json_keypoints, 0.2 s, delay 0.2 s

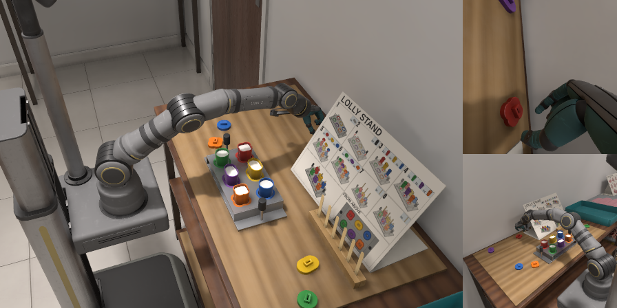R 715 -10 88, 27 -35 -89, 85 53 5, 18, tips 12 18 104, 13 61 105, 5 36 62. Base. Camera 49 -1014 1046, 25 70 -67, 94 -34 0
{"arm": {"points": [682.4, 32.7, 195.2, 699.2, -19.9, 86.9, 731.5, 0.3, 88.8], "thumb": [12.4, 17.9, 104.4], "index": [13.0, 61.0, 105.1], "middle": [5.2, 36.4, 62.4]}, "base": [0.0, 0.0, 0.000]}

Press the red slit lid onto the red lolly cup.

{"arm": {"points": [718.1, 45.0, 168.3, 737.6, -12.7, 63.1, 770.5, 6.9, 65.5], "thumb": [12.3, 17.9, 104.4], "index": [12.1, 61.2, 105.1], "middle": [5.1, 36.4, 63.1]}, "base": [0.0, -0.2, 0.000]}
